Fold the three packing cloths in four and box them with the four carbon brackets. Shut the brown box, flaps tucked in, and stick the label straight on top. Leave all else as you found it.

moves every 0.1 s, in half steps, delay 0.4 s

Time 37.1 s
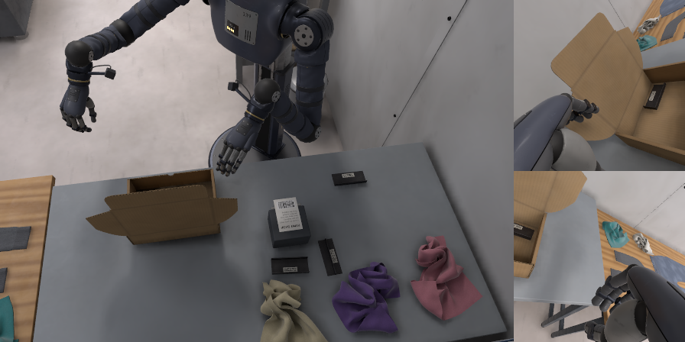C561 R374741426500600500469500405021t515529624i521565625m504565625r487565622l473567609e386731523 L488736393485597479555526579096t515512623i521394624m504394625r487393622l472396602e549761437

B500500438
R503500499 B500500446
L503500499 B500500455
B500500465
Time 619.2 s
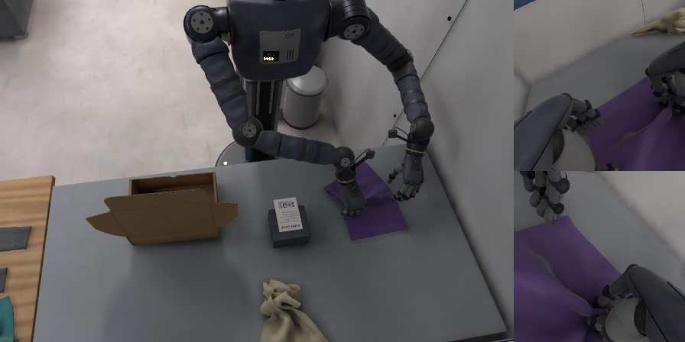C561 R591795379503600501545500411000t515538625i521551626m505551625r487547621l472549609e500729412 L625782392473595485494514599052t515486624i521420625m504420626r487420622l472417609e638742503

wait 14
R498510499
hold
R498508499
hold
hold
R496506498499500497500 L498502499502498501500
R495506497499498493500 L498502499503498499500
R491502496499498488500 L496502498502498496500
R487500496498496486500 L495504497502496496500
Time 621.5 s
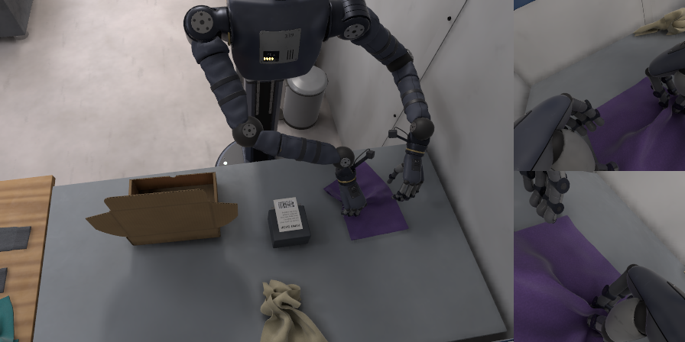C561 R591795379503600501545500411000t515538625i521551626m505551625r487547621l472549609e500729412 L625782392473595485494514599052t515486624i521420625m504420626r487420622l472417609e638742503

R485498495495496482500 L490506497504494497500
R482496496495496478500 L486506497506494496500
R482496496496496476500 L482506496508490493500
R482498496498496477500 L480508495510488489500
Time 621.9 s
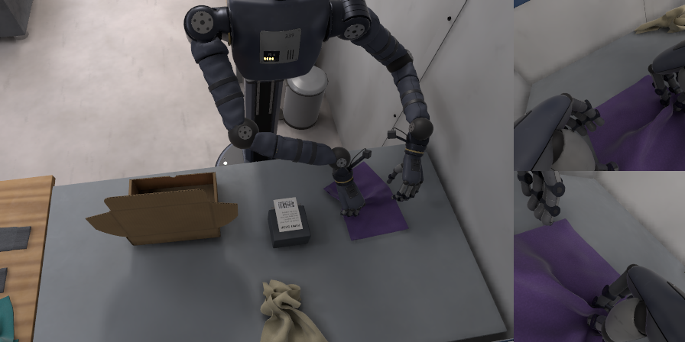C561 R591795379508600501546497411000t515538625i521551626m505551625r487547621l472549609e496730411 L625782392474595485493513599052t515486624i521420625m504420626r487420622l472417609e637742502

R483498494498498477500 L478508494512486488500
R481500493497498479500 L477508493512486488500
R483500494498498481500 L477510493511486487500
R487502496499498484500e469512505 L478514494511486487500
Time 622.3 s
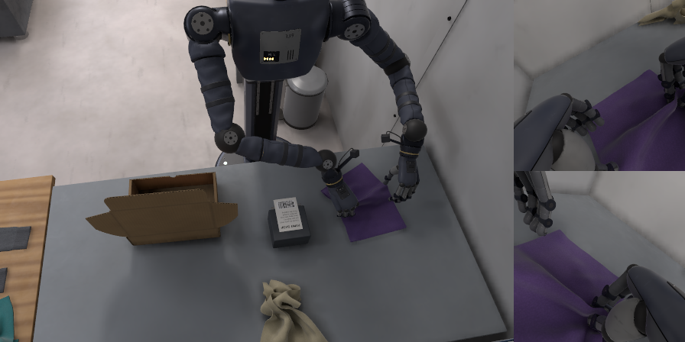C561 R587794378525597498547486413000t515538625i521551626m505551625r487547621l472549609e486734410 L622784391479597489486509599052t515486624i521420625m504420626r487420622l472417609e635745501

R492500498e483506503 L482518496508486488500
R496502500500500496500e493502501 L487518496505488489500
R500502500 L490516497504490491500
L493510496504494493500
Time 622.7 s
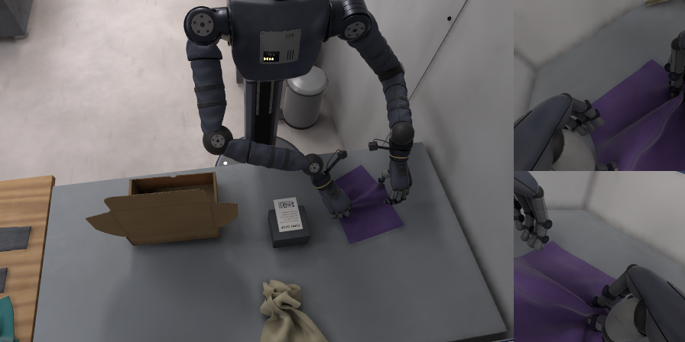C561 R584793377538592497546478414000t515538625i521551626m505551625r487547621l472549609e476738411 L618786390488599495477502597052t515486624i521420625m504420626r487420622l472417609e631749496

L497504496502496496500
L498502499
hold
Rr500501501
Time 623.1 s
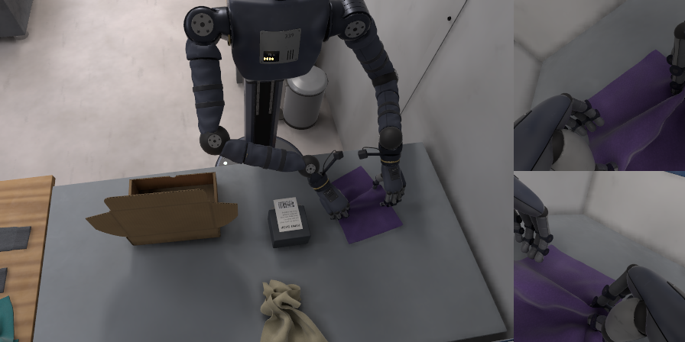C561 R584793376542591496546476414000t515538625i521551626m505551625r487546621l472549609e474739411 L615789390495600499469500595052t515486624i521420625m504420626r487420622l472417609e626754492

Lt500503500i500497500m500497500r500497500l500497500
L500494500t500512500i500488500m500488500r500488500l500490498
L500490500
L498488504
L498492508
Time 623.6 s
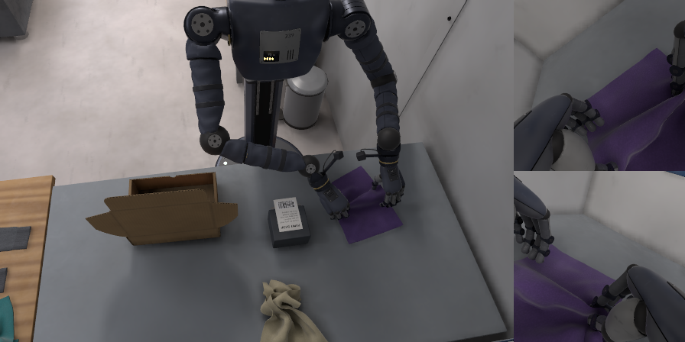C561 R584793376541591496545476414000t515538625i521551626m505551625r488546621l472549609e474739411 L615790389497600499467500595052t515486624i521420625m504420626r487420622l472417609e625754491

L497496510
L496500509
R500502500500500500500 L496504507
L497510505
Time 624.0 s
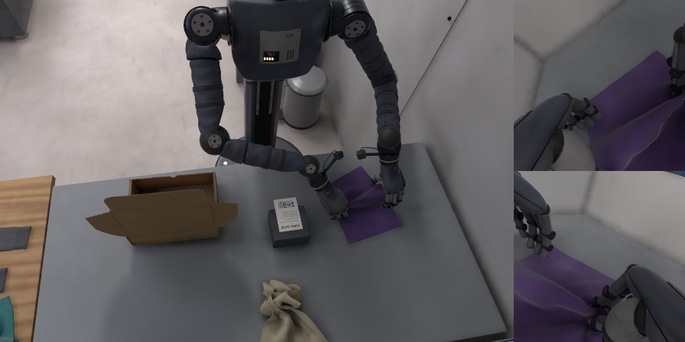C561 R584793376541591496545476414000t515538625i521551626m505551625r488546621l472549609e474739411 L615788390497600499468500595075t515498625i521408625m504408626r487408622l472407608e625754491

L499516502
L500522500
L500524500
L500522500
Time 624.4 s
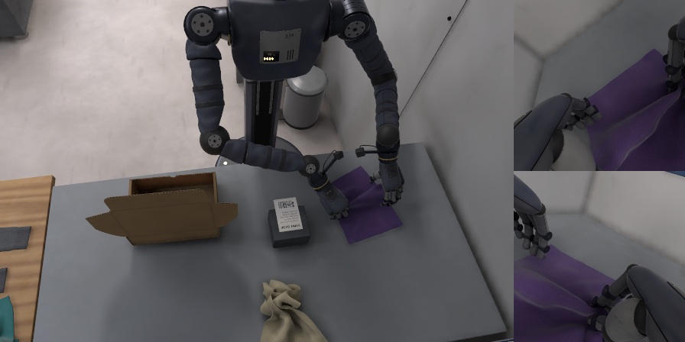C561 R584793376541591496546476414000t515538625i521551626m505551625r488546621l472549609e474739411 L614788392497600499468500595075t515498624i521408625m504408626r487408622l472407608e625754493

L501516498
L501510498
hold
hold
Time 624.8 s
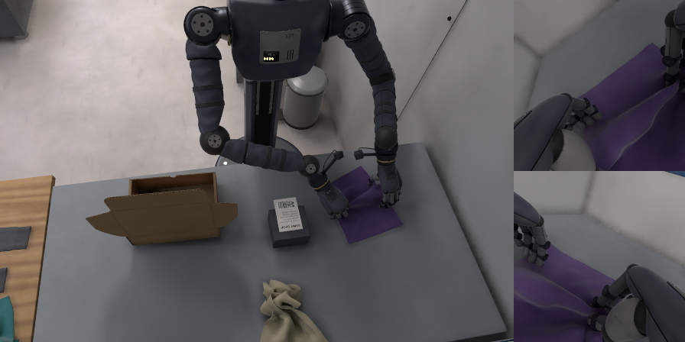C561 R584793376541591496546476414000t515538625i521551626m505551625r488546621l472549609e474739411 L614793392496600499467499595075t515498624i521408625m504408626r487408622l472407608e624755494

L498500499
hold
hold
hold
L500502500
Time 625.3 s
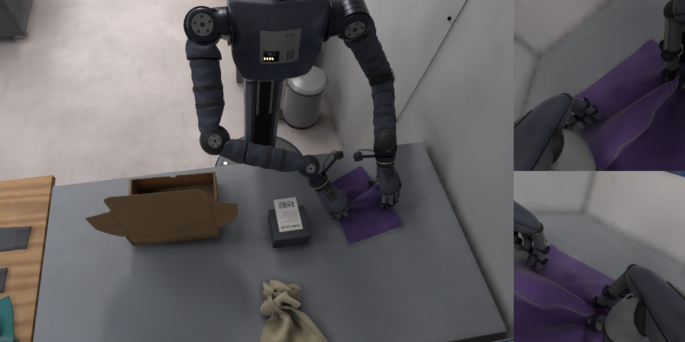C561 R584793376541591496546476414000t515538625i521551626m505551625r488546621l472549609e474739411 L614795392497600499468500595075t515498624i521408625m504408626r487408622l472407608e624755494

L500504500
L500506500
L500506500
hold
hold
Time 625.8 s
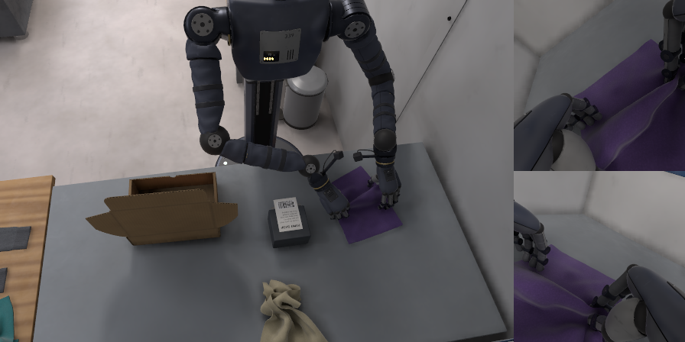C561 R584793376541591496546476414000t515538625i521551626m505551625r488546621l472549609e474739411 L614795391497600499468500595075t515498624i521408625m504408626r487408622l472407608e624755494

L500506500
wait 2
Lt500508500i500492500m499490500r500491500l500493497
Lt500514499i500486499m499481500r500485500l500489495
Lt500514498m499479499l500490495
Lt500510498m500484499
Lt500502500m500492499
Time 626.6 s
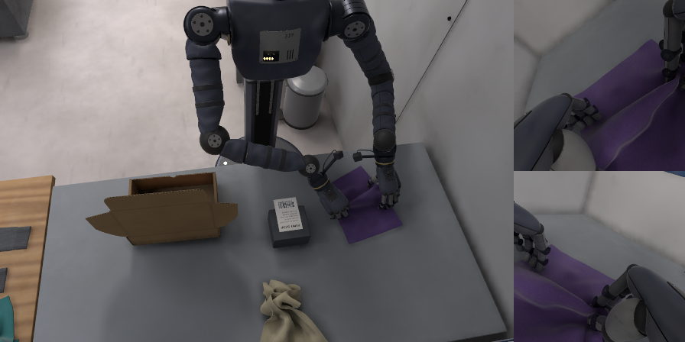C561 R584793376541591496546476414000t515538625i521551626m505551625r488546621l472549609e474739411 L614795391497600498467501595075t515498624i521408625m504409625r487408622l472407608e623755494

L500504500
Lt500498501m500501500l500500501
L500504500m500503500
L500506500m500504501l500500501
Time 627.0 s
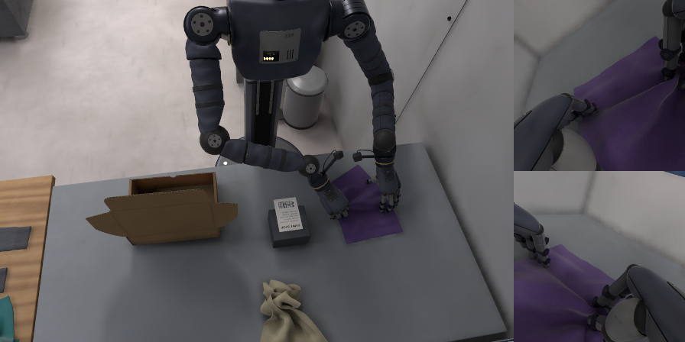C561 R584793376541591496546476414000t515538625i522551626m505551625r488546621l472549609e474739411 L614795391497600499467500595096t515512623i521394624m504390625r487394622l472397603e623755494

Lm500506501l500499500
Lm500507501
Lm500508502
Lm500508502
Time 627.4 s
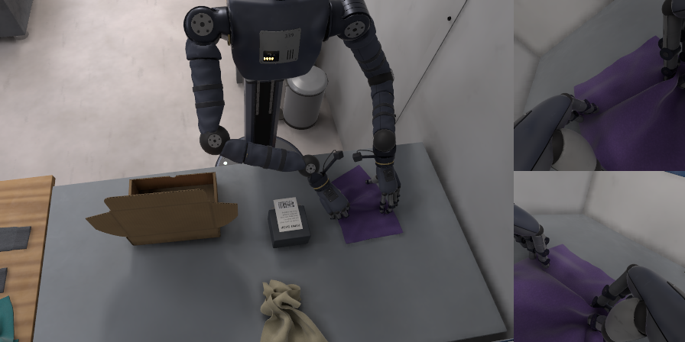C561 R584793376541591496546476414000t515538625i522551626m505551625r488546621l472549609e474739411 L614795391497600499468500595096t515513623i521394624m504386624r487393622l472396602e623755494

Lm500508502
Lt500498501m500508502
hold
L499508502m500507502
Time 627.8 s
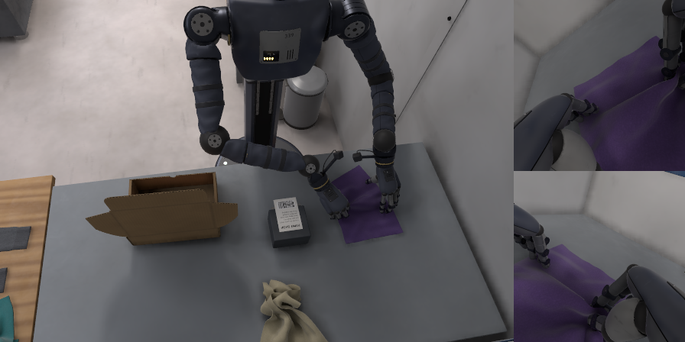C561 R584793376541591496546476414000t515538625i522551626m505551625r488546621l472549609e474739411 L614795391497600498468501595096t515513623i521395624m504389624r487393622l472397603e623755494

hold
hold
Lm500507501
hold
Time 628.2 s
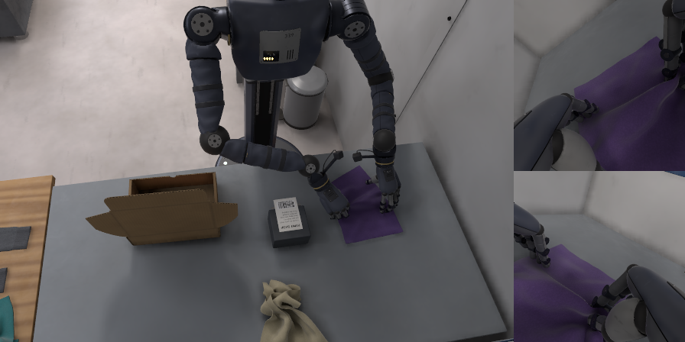C561 R584793376541591496546476414000t515538625i522551626m505551625r488546621l472549609e474739411 L614795391497600498468501595096t515512623i521395624m504393625r487393622l472397603e623755494

hold
Lt500501500
L501500498500500500500
L502494501502500501500m500505502
L500488504505502503500m500502501
L500482504505502503500
L500480500m500496499
L501486498m500495499
hold
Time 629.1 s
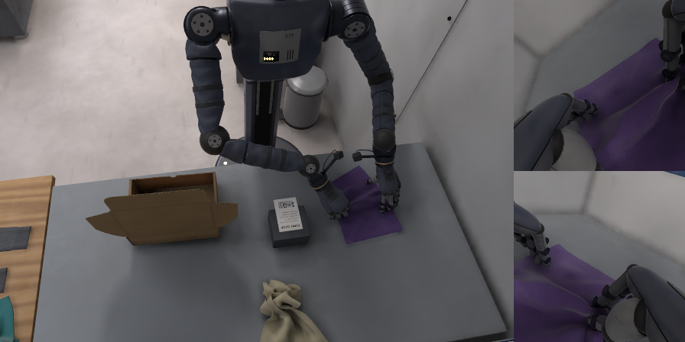C561 R584793376541591496546476414000t515538625i522551626m505551625r488546621l472549609e474739411 L614795391497600498468501595096t515513623i521395624m504398626r487393622l472397603e623755494

hold
hold
L500498500t500495501i500505501m500505500r500505500l500504502
L498494499t500488502i500512501m500512500r500512500l500510505
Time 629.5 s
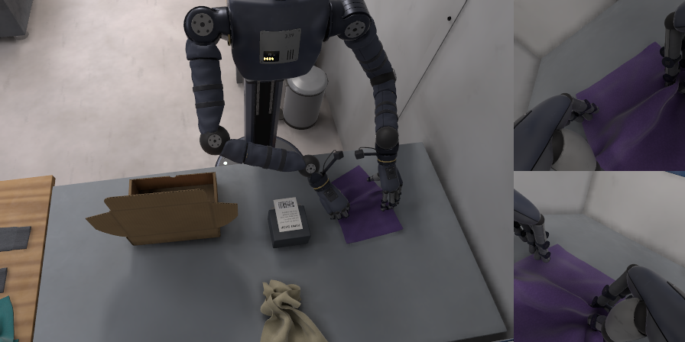C561 R584793376541591496546476414000t515538625i522551626m505551625r488546621l472549609e474739411 L614791392496600500468499595096t515512623i521395624m504396626r487393622l472397603e625754493

Lt500488501i500512501l500510505
Lt500487500i500508499m500511500r500511500l500511503
L501500498t500490500i500508499m500511500r500511500l500511502
Lt500489500i500510500m500512500r500511500l500507501
Lt500495500i500511500m500511500r500511500l500505500
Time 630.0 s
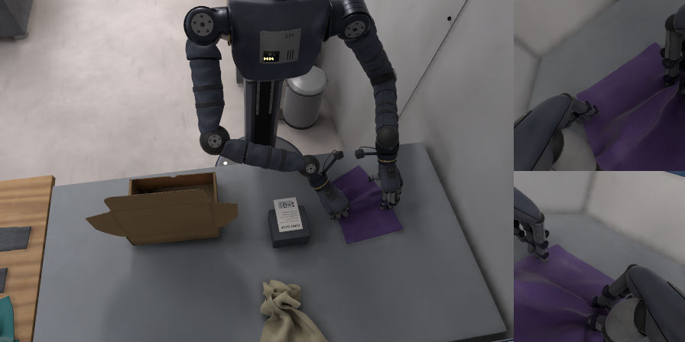C561 R584793376541591496546476414000t515538625i522551626m505551625r488546621l472549609e474739411 L614791392496600500468499595092t515507624i521401626m504399626r487399622l472402606e625754493

L498502499t500496500i500505500m500505500r500505500
Lt500497500i500503500m500503500r500504500
L499502497t500496500
L499504497t500499500i500502500m500502500
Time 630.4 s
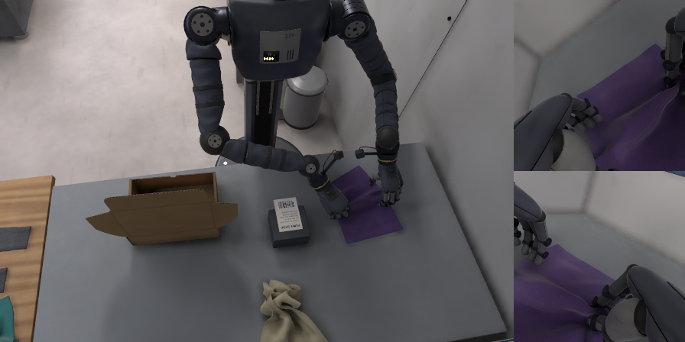C561 R584793376541591496546476414000t515538625i522551626m505551625r488546621l472549609e474739411 L614790391496600500468499595064t515492625i521414625m504414626r487413622l472416609e625754493

L498508499t500493499i500505499m500503499
L500512500t500499500i500500499m500500499
L500516500i500499500m500499500
L500516500
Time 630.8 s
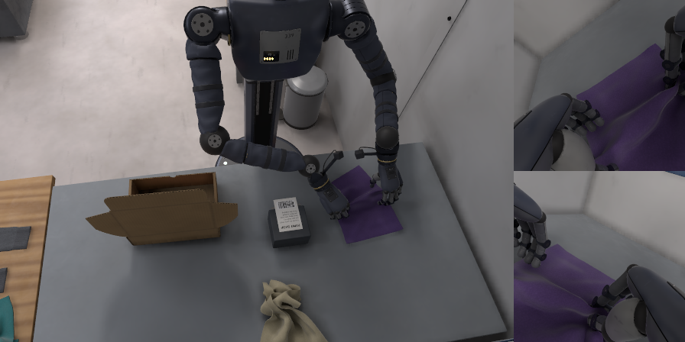C561 R584793376541591496546476414000t515538625i522551626m505551625r488546621l472549609e474739411 L614791391496600500468499595053t515488625i521420626m504420626r487420622l473419609e625754492

L500514500
L499510497
L498506499
L500504500
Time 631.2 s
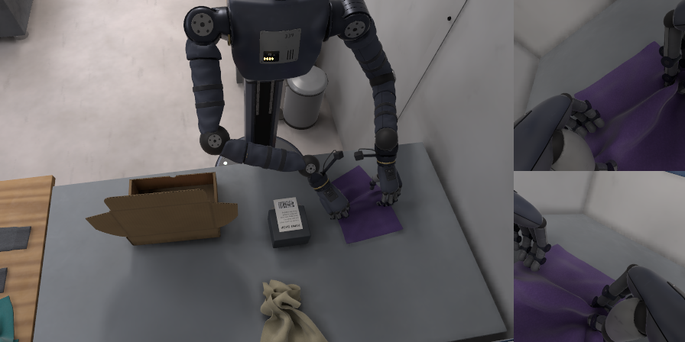C561 R584793376541591496546476414000t515538625i522551626m505551625r488546621l472549609e474739411 L614793391496600500468499595049t515485624i521422625m504421625r487420622l472419609e624755493

hold
L500504500
hold
hold
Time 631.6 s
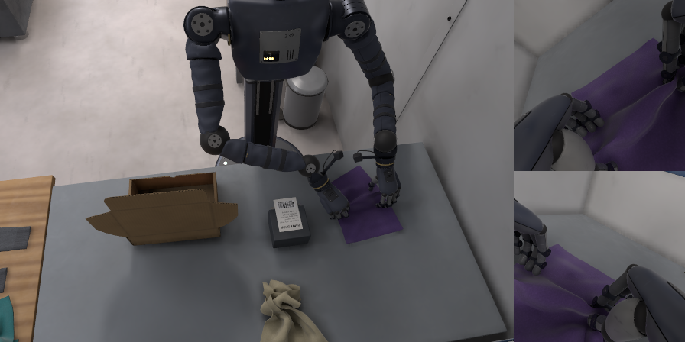C561 R584793376541591496546476414000t515538625i522551626m505551625r488546621l472549609e474739411 L614795391496600500468499595050t515486625i521421625m504421625r487420622l472419609e623755493

Li500499500
hold
L500506500m500499501
hold
Lm500498501
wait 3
L499508502t500495500i500505500m500504501r500505500l500505500
Lm500505500
Lt500495500i500505500r500506500l500505500
Lt500495500i500505500m500505500r500506500l500505500
Li500505500m500504500r500506500l500505500
L500506500t500495500i500505500m500504501r500506500l500505500
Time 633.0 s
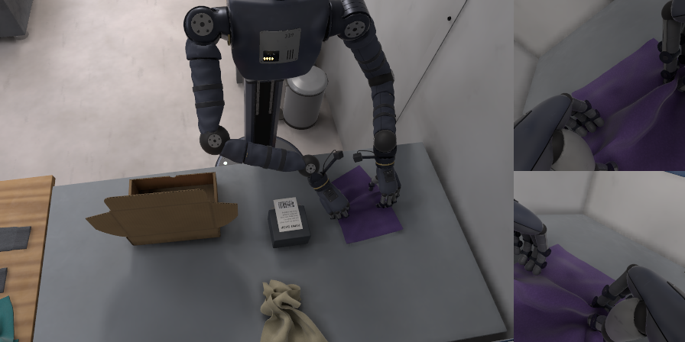C561 R584793376541591496546476414000t515538625i522551626m505551625r488546621l472549609e474739411 L614795391497600499468500595049t515485625i521422625m504422625r487421622l472420609e623755493

Lt500495500i500505500m500504501r500506500l500505500
Lt500495500i500505500m500504500r500506500l500505500
Lt500495500i500505500m500505500r500506500l500505500
L501508503t500494500i500505500m500505500r500506500l500505500
